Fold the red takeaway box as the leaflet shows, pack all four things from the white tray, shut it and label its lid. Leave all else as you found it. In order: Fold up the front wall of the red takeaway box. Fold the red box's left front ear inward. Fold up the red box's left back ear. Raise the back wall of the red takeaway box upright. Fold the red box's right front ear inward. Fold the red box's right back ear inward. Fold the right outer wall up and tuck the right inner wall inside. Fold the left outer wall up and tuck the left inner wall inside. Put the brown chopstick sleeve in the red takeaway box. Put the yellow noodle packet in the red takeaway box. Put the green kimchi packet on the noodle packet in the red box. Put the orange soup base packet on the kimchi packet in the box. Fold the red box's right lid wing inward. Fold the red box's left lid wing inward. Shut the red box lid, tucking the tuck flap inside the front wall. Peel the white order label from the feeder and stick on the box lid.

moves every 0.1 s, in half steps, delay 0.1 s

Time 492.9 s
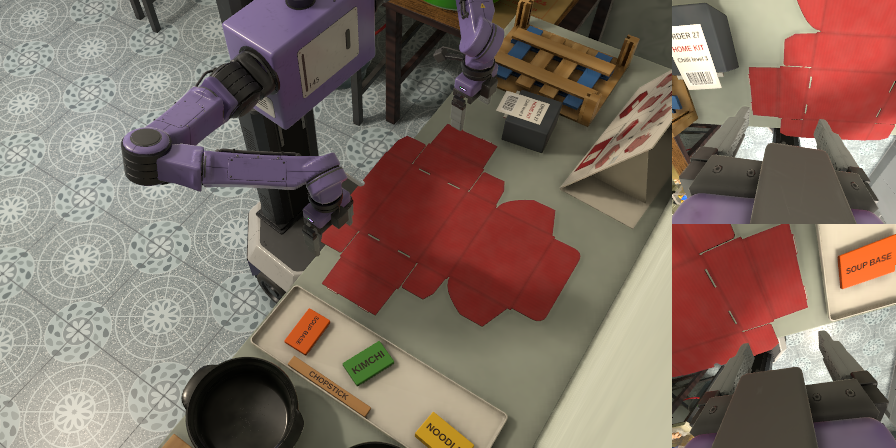C556 R474819459500600500433500426094e391752464 L556802529500600500433500426094e539710602

hold
R503496505500494500500
R508490515500486500500
R513482528498476500500
R520474541498466500500
R524470550498458500500
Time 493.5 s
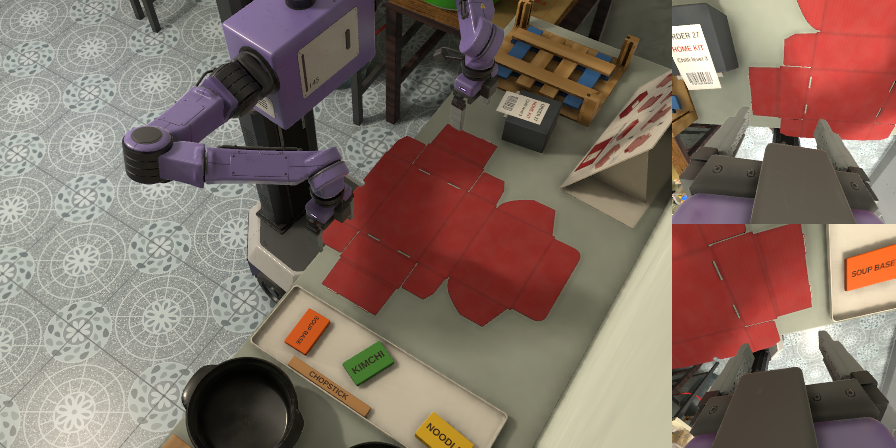C556 R476817462500600500440500420094e392751464 L556802528500600500433500426094e539710602

R527470555498454500500
R528474557498454500500
R531476561498454500500
R531478565498456500500e539470499
R533480570498454500500
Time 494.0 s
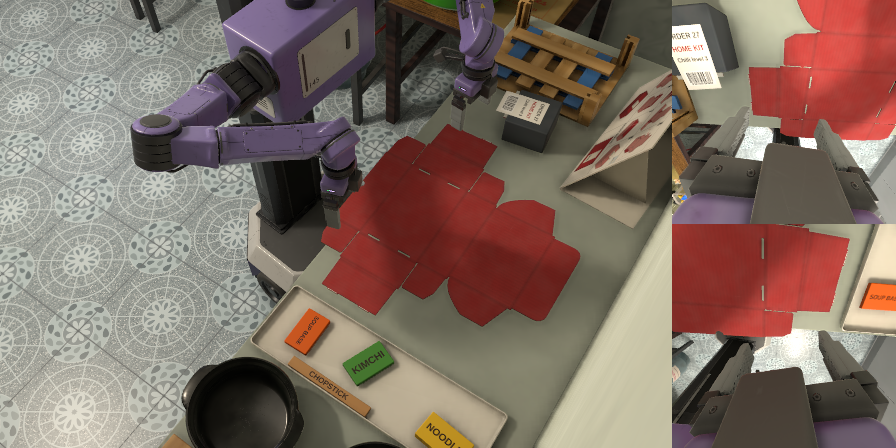C556 R481811474500600497471498404094e398743464 L556802528500600500433500426094e539710602

R536484574498454499500
R539488579500454498500
R539492581500456500500
R542492583498456500500e569468505
R542492583498456500500
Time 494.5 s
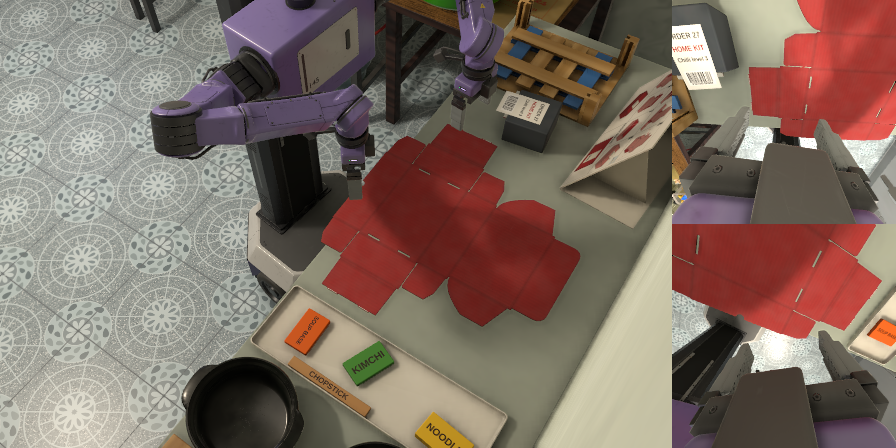C556 R489808491501600496505496400094e410735465 L556802528500600500433500426094e539710602

R542492585498454499500
R540492585500454498500
R540492585500454500500
R542492583500456500500e578482519
R542492583498456500500e581488520
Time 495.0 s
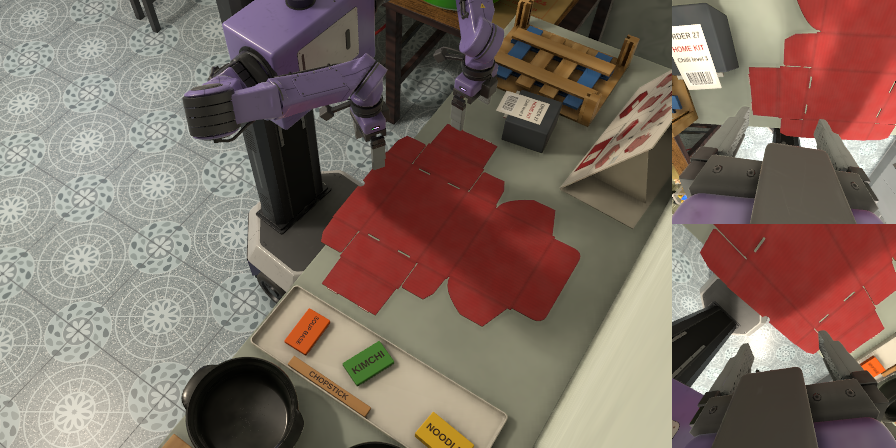C556 R498806509502600495538494408094e426728469 L556802528500600500433500426094e539710602

R538492575500460498500
R533494564500466498500
R523496544500476500500
R514496525500484500500
R507498511
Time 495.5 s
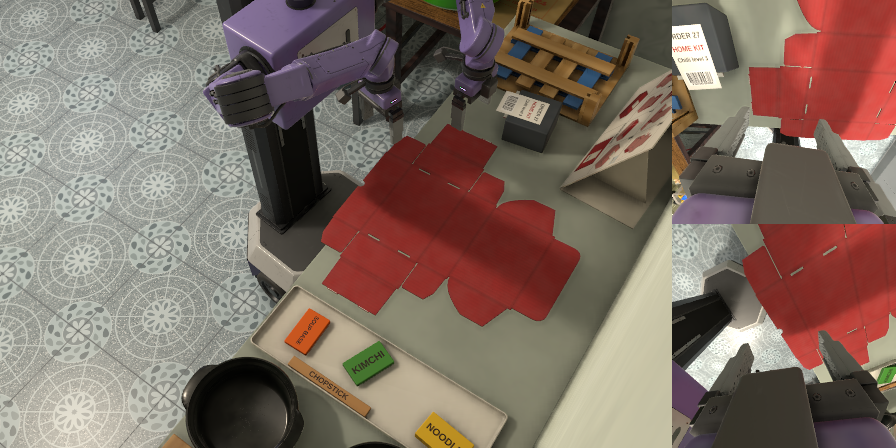C556 R505805523504600494561493421094e441726474 L556802529500600500433500426094e539710602

hold
R500500502
hold
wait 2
B500500498
B500500493
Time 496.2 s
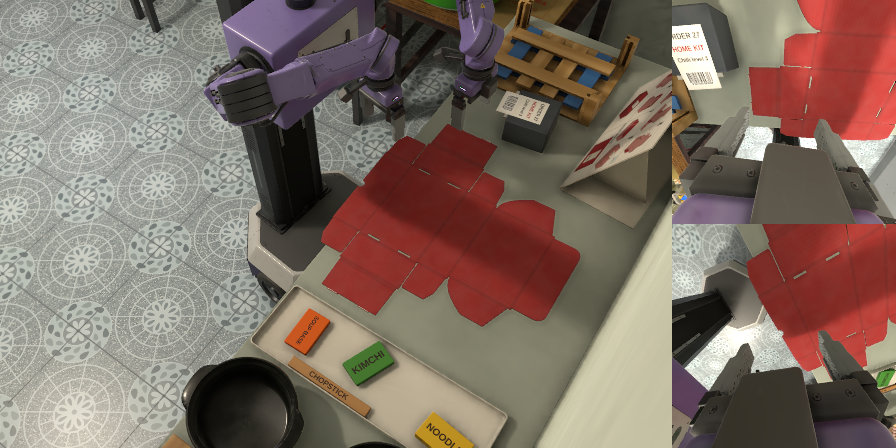C556 R505805524504600495563493422094e443726474 L556802529500600500433500426094e539710602

B500500485
B500500477
B500500471
B500500464
R500500498 B500500457
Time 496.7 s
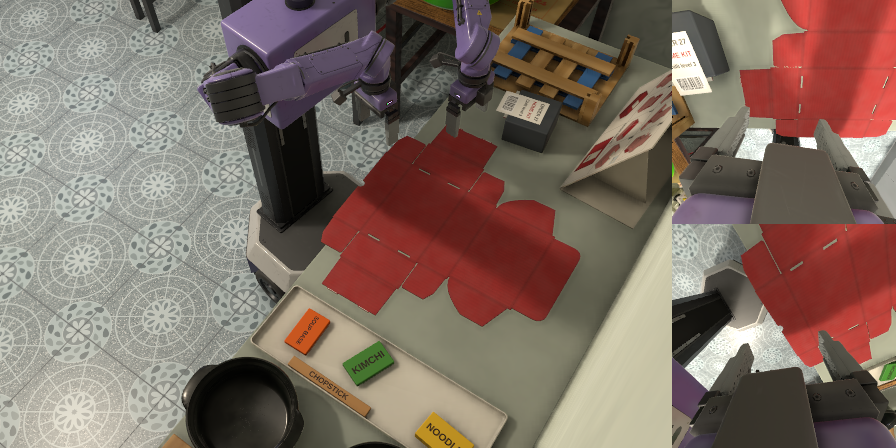C556 R501805521504600494558493419094e436726475 L552802522500600500428500430094e540710597

L498500499 B500500451
B500500446
B500500441
R498500500 B500500435
B500500430
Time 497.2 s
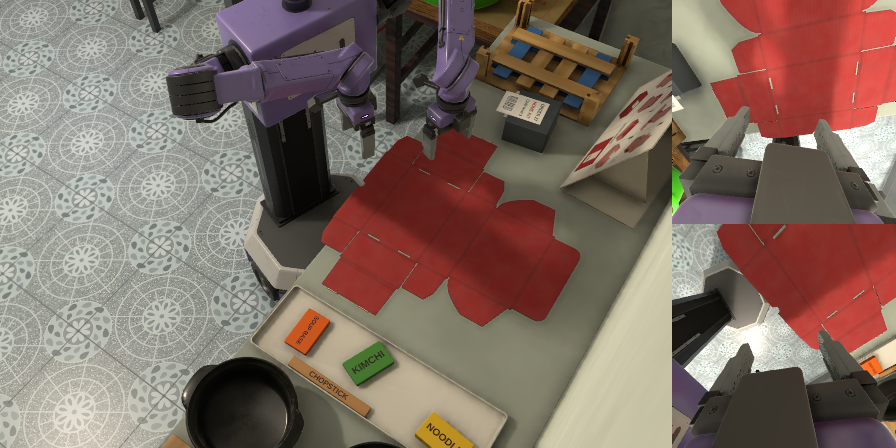C556 R489805512503600494541493409094e416726480 L538802504500600500416500445094e541710580

B500500427
B500500424
B500500421
B500500418
B500500416
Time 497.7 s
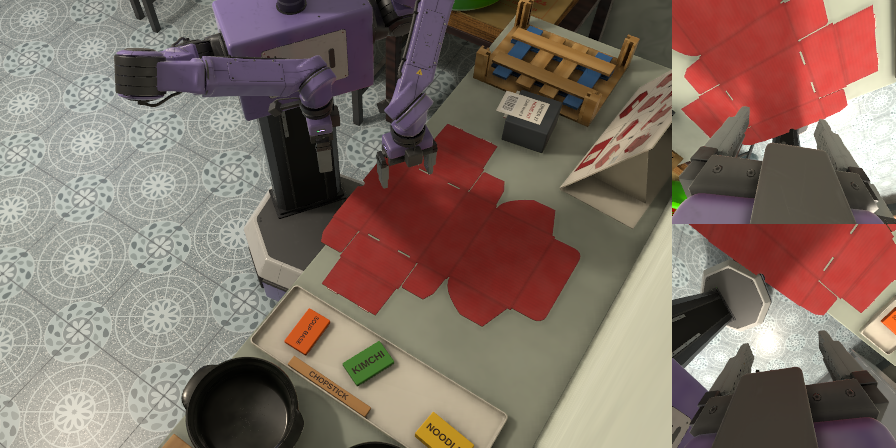C556 R468805505501600493515493401094e388726494 L513802483500600500404500470094e537710555

B500500415
L498498500 B500500415
B500500416
B500500417
L500500500 B500500418
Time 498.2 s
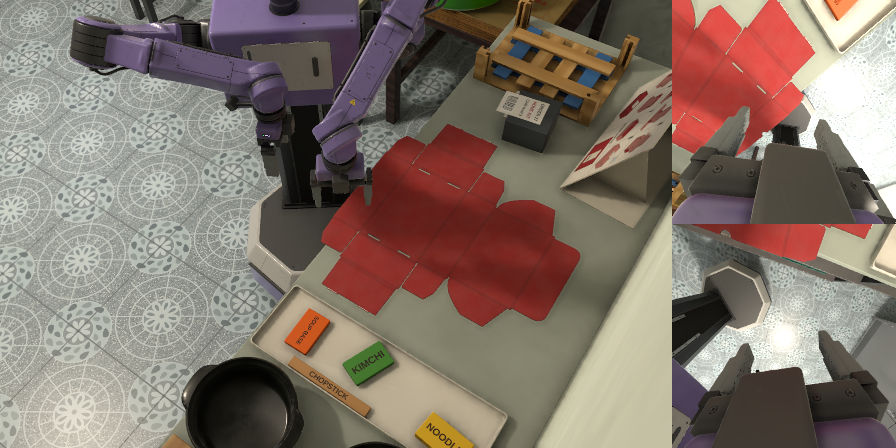C556 R442805504499600493483493402094e363726518 L478802469500600500400500502094e523710530

B500500420
B500500423
B500500427
B500500431
B500500435
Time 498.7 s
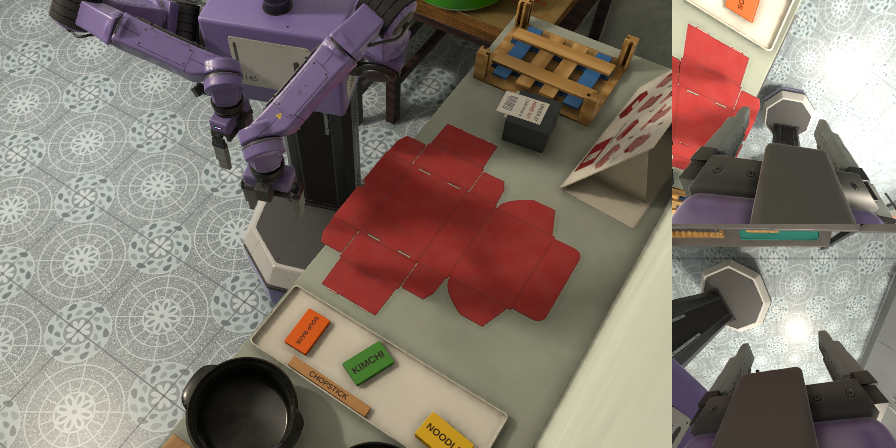C556 R419805510497600494455493411094e348726547 L443802466500600500405500531094e504710511

B500500440
L502500500 B500500446
B500500452
B500500458
B500500464
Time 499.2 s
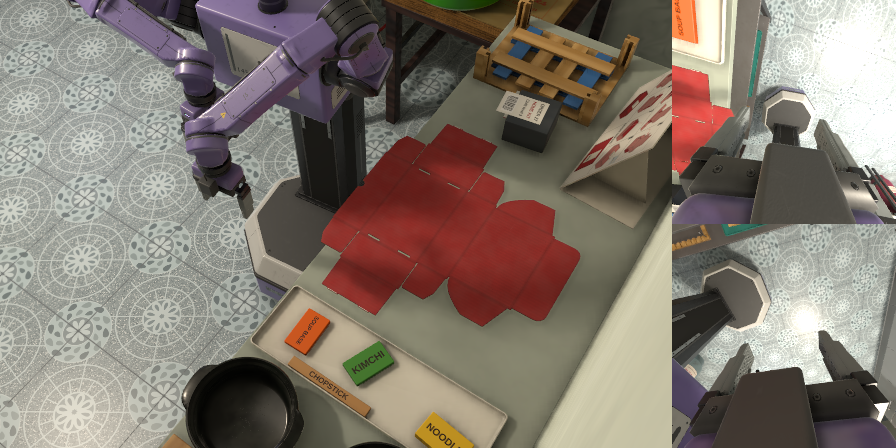C556 R404805519496600495437493423094e342726570 L418802470500600500414500551094e487710501

B500500471
L502500500 B500500478
B500500486
R501498498 L504500499 B500500493
B504500498
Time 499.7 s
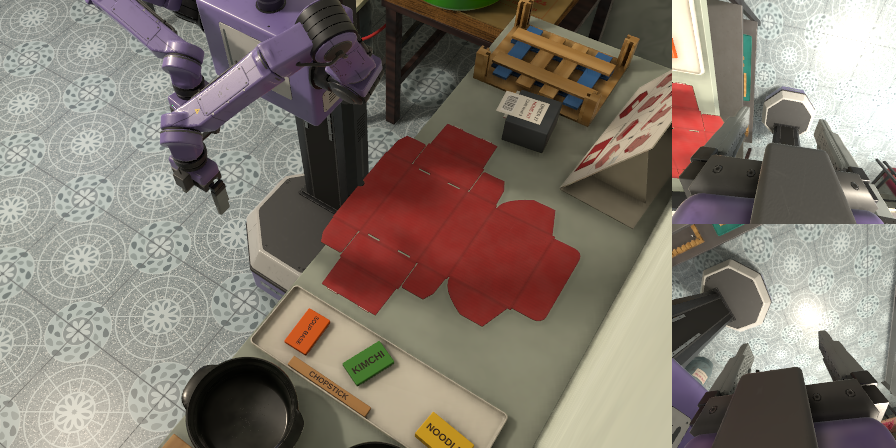C556 R398805524495600495429493430094e342726581 L407802474500600500420500559094e479710498

B515500500
R500502498 B530500500
B544500500
B553500500
B558500501
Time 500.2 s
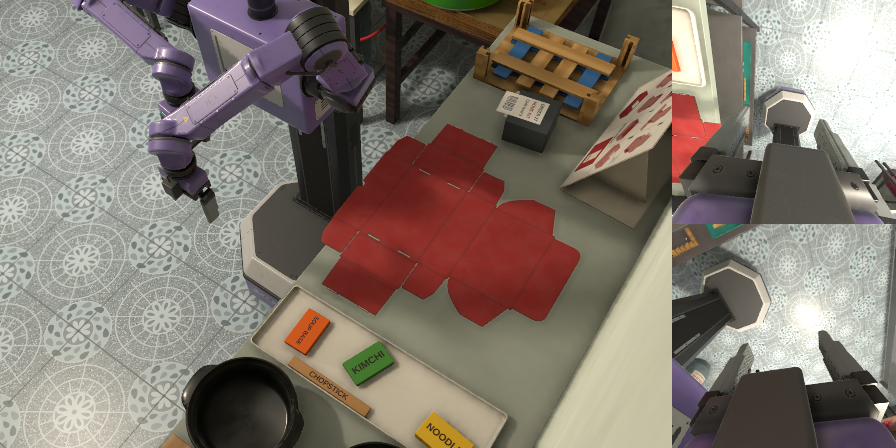C556 R391804516495600495429493430094e335726572 L401801466499600499420500560094e472710489

B558500500
B553500500
B544500500
B532500500
B518500500
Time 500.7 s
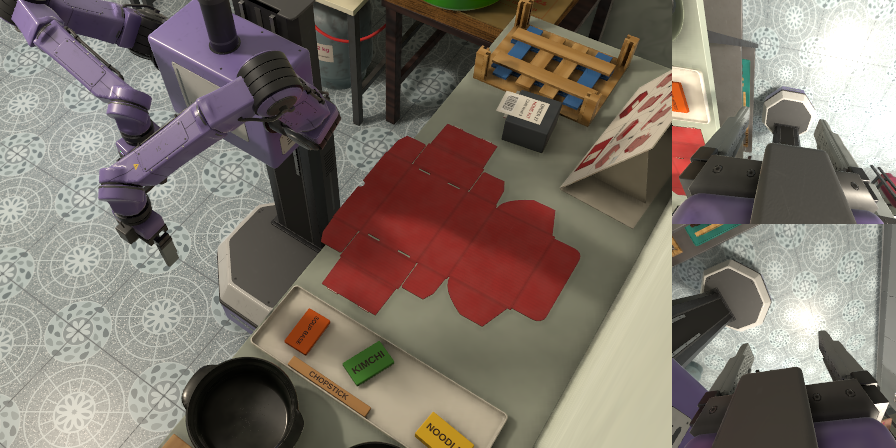C556 R373805491495600496429494430094e318726549 L382802441500600500420500560094e455710465

B505500502
B499500506
B499500512
B500500518
B500500525
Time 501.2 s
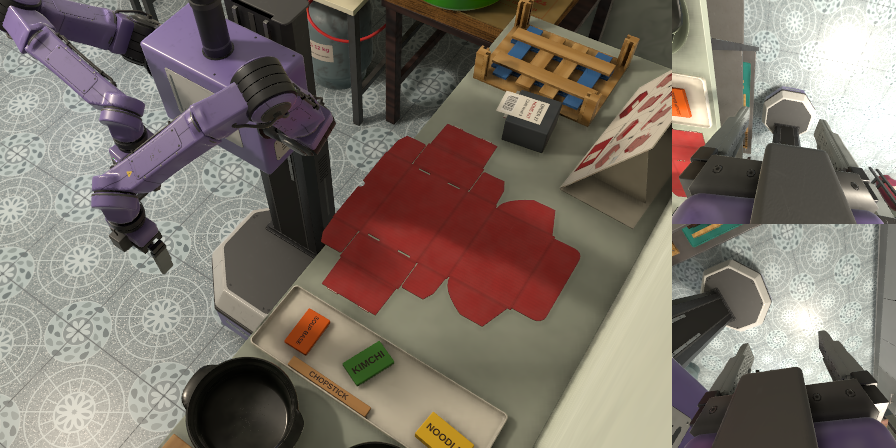C556 R372805488495600495430493429094e315726544 L382801438500600500419500558094e453710462

R499500496 B500500531
B500500537
B500500542
L502498500 B500500547
L501500498 B500500553
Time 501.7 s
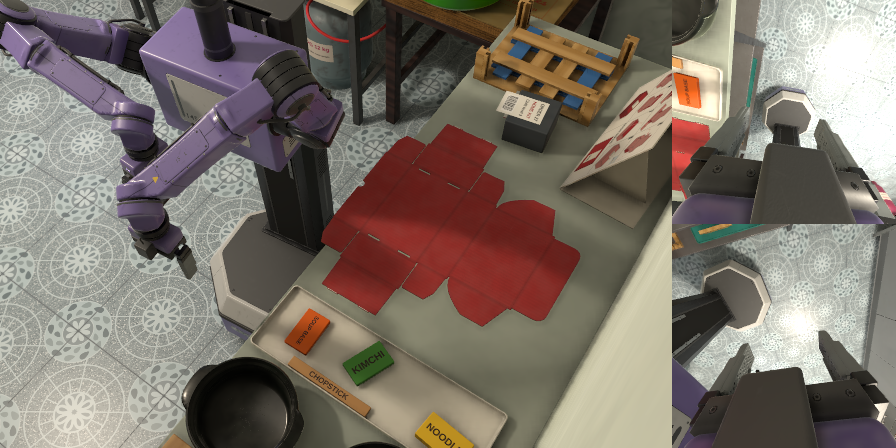C556 R380805481496600495439493421094e316726530 L396802433500600500412500548094e464710466

B500500558
R502500500 B500500562
B500500566
B500500570
B500500573
